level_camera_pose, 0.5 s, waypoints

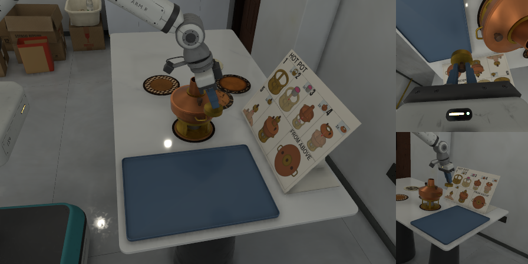R 81 538 759, 36 93 2, -6 0 100, 16. Camera 771, 4 65 76, 100 -6 0
R520635440536593502494500600016

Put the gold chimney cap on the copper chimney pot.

R511626468535593502494500600000
